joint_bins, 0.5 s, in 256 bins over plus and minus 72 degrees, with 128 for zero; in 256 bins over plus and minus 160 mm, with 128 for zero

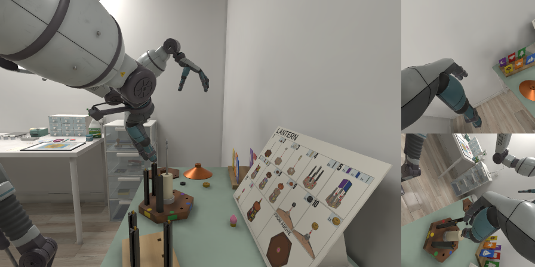R joints 111 56 -116 120 110 -31 -77, 554 -93 189, 36 18 -92, -41 91 2, 17, tips 22 39 153, 34 76 154, 10 77 155. L joints 55 57 -8 103 56 -91 15, 701 502 398, 0 0 -100, -100 0 0, 119, tips 21 14 152, 30 -130 154, 6 -130 154. Torso joints 522. Base. Camera 657 -726 371, 7 98 -18, 100 -7 2

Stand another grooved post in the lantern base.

131 140 122 140 67 137 201 38 128 128 128 128 128 128 128 128 128 128 128 128 128 128 128 128 255 128 128 128 128 128 128 128 128 128 129 128 128 128
